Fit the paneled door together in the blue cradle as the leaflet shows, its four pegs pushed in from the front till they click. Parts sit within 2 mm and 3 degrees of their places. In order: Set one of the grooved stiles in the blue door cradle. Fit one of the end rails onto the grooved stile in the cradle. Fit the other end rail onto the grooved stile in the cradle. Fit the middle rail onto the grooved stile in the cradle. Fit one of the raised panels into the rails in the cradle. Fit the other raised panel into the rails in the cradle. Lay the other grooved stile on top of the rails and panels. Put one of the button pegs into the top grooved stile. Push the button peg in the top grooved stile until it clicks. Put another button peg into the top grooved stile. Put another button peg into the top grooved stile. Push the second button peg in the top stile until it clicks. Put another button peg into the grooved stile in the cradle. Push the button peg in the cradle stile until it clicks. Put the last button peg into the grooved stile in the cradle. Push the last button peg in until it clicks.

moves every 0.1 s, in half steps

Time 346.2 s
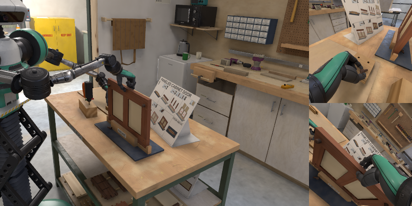C522 R471607555509599509565487575012t521544619i523573625m503569624r490540566l479539560e399574467 L438663645496579439400500507005t516468625i515440626m506457574r490460566l478461560e345590653

Lt499494498i501505498
Lt500490496i502510496m500500498r500500498l501500498
Lt500488496i502513495m500500497r500500497
Lt500492497i501508497m500500497l501500497
Lt500494498i501506498m500500497r500500497
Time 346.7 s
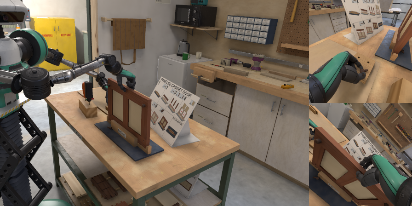C522 R471607555509599509565487575012t521544619i523573625m503569624r490540566l479539560e399574467 L438663645496579439400500507003t516467625i516441625m506456571r490460564l479461557e345590653

Li501506498m500500497r500500497l500500498
Lm500500497r500500497l500500498
L498498501m500500497l500500498
hold
Lm500500498r500499499l500499499
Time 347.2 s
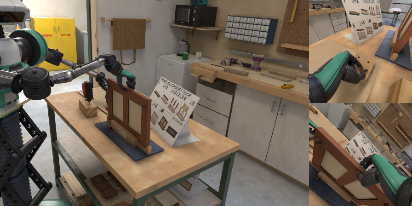C522 R471607555509599509565487575012t521544619i523573625m503569624r490540566l479539560e399574467 L438663645496579439400500507003t516467624i516441625m507456567r490460560l479461554e345590653

hold
L499492498
L499484498
L502472499502502499500
L506460498504506501500
